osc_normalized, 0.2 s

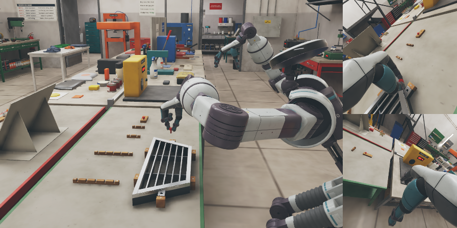R 582 -444 1197, 0 0 -100, 100 0 0, 119, tips 21 -14 152, 30 130 154, 6 130 155. L 670 233 987, 2 0 -100, -99 10 -2, 2, tips 22 -41 153, 24 -72 155, 9 -55 80. Base. Camera 109 1454 1489, 40 -86 -31, -91 -42 0

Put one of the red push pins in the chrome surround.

[0.000, 0.000, 0.000, 0.000, 0.000, 0.000, -1.00, 0.000, 0.000, 0.000, 0.000, 0.000, 0.000, 0.000, 0.000, 0.000, -0.038, 0.039, -0.090, 0.003, 0.003, -0.018, 1.00, 0.000, 0.000, 0.000, 0.000, 0.000, 0.000, 0.000, 0.000, 0.000, 0.000, 0.000, 0.000]
